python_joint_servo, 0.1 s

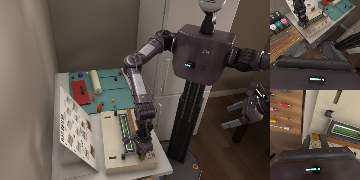R joints 81 13 -98 55 -77 -2 164, 582 -90 975, 0 0 -100, -51 -86 0, 33. L joints 138 66 -126 103 -63 54 49, 470 220 1287, -2 -67 -74, -100 3 0, 110. Torso joints 877. Base. Camera 1215 147 1830, -75 -35 -57, -46 89 6
right.servo_j([1.407, 0.220, -1.702, 0.964, -1.337, -0.037, 2.854])
right.gripper.move(0.033)
left.servo_j([2.412, 1.149, -2.199, 1.792, -1.095, 0.934, 0.849])
left.gripper.move(0.110)
torso.move(0.877)
base.move(0.000, 0.000, 0.000)

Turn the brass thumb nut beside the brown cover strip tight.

right.servo_j([1.436, 0.214, -1.765, 0.975, -1.310, 0.014, 2.479])
right.gripper.move(0.038)
left.servo_j([2.413, 1.151, -2.199, 1.794, -1.096, 0.934, 0.849])
